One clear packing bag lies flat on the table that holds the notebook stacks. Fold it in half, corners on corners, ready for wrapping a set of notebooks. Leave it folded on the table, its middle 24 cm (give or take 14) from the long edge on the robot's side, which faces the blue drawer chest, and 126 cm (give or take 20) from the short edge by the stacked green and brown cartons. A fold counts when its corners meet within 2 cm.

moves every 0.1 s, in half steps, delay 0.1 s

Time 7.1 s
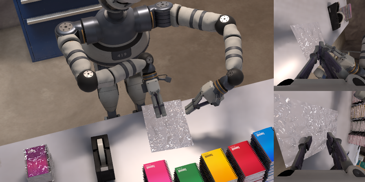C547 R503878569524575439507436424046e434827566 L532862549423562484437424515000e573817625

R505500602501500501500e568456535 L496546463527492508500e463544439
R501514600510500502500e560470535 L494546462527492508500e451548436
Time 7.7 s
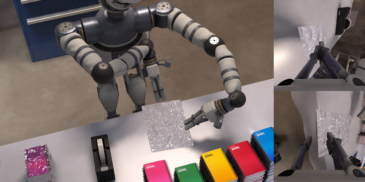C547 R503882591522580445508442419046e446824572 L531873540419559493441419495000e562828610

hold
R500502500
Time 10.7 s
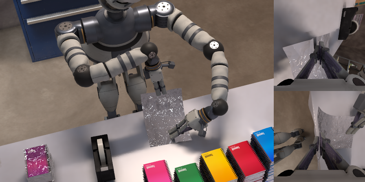C547 R504861579518598494516491402002e430818564 L515885538420558488442419491000e562835611

hold
hold
R502492455515498502500 L500506500
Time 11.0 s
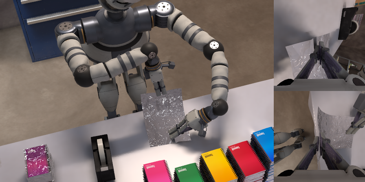C547 R504861579518598494516491402002e430819564 L515885538420558488442419491000e562835611

R505488411530496505500 L500504500
R508492386541498506500
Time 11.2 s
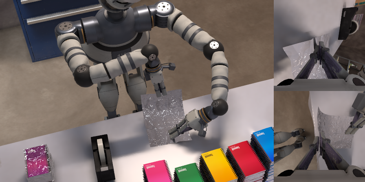C547 R504860572517599504517501401002e430819564 L515885538420558488442419491000e562835611

R515502393538500506500
R517514410530500505500
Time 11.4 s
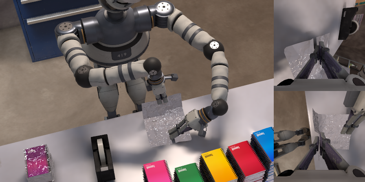C547 R506860561514597518517516403002e434820565 L515885538420559488442419491000e562835611

R516524423520500504500 L503502500
R509524445506500500500 L503494500
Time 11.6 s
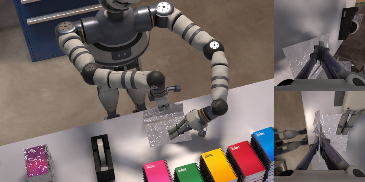C547 R507862554513595527517525405002e441819569 L515885538420559488442419491000e562835611

R506518465493502498500 L507482502
R504514475483500497500 L539472507
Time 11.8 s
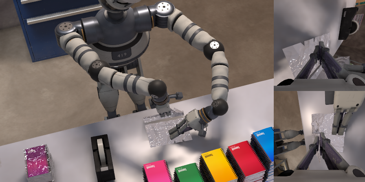C547 R508864550513596526517524404002e444819571 L516883538420559488442419491000e562834611

R504512477482500498500 L583472516
R505518470483500497500 L614476520496500498500
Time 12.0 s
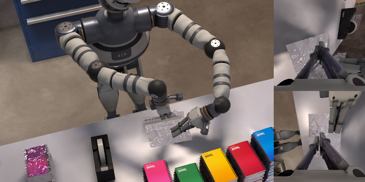C547 R508865547514597520517518403002e443820570 L522880539420559488442419491000e564833613

R507524461485500498500 L621476524493502498500
R507532455485500498500 L612468532490504495500
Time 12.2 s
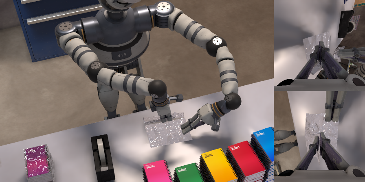C547 R509867544515598515517513402002e443820570 L534878542420559486441419493000e566832615

R507536452485500498500 L602456545490504495500
R507540458483500497500 L583442560490504495500
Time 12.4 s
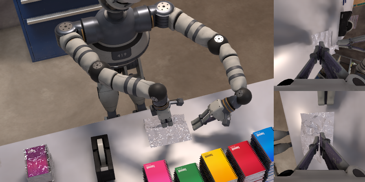C547 R509871540515598511517508402002e445821571 L544874545421560485440420496000e569830618

R508542465483500497500 L564434572489504497500
R506532478487500498500 L536448556
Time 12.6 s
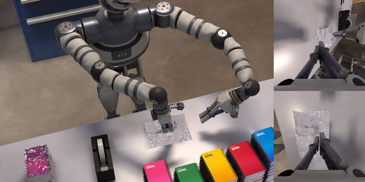C547 R510875536517598506518503402002e445823572 L550868552422560484439421500000e574827625

R502516490493500498500 L516476529
hold
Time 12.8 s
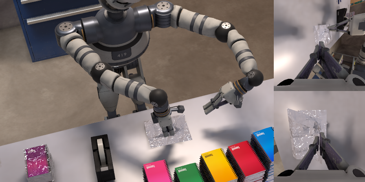C547 R510876535517599503518500402002e445824572 L552865556422560483439421501000e576825629

L500500500500502500500
hold
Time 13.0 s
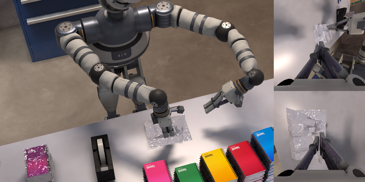C547 R510877535517598503518499402002e444824571 L552865556422560483439421501000e576826629

hold
R500500500
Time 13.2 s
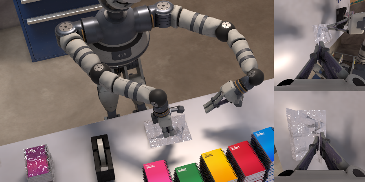C547 R510877535517598503518499402002e444824571 L553865556422560484438421502000e576825629

hold
hold
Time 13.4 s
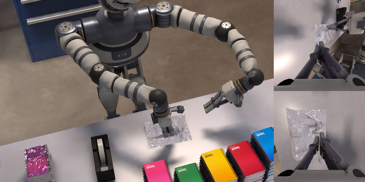C547 R510877535517598503518500402002e444824571 L552865556422560484439421502000e576825629

hold
R498484510506500500500
R498468521513500502500
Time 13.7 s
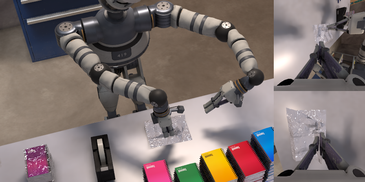C547 R510876535517598503518500402002e444823571 L552865556422560484439421502000e576825629

R495456532517500503500
R493460537518500505500
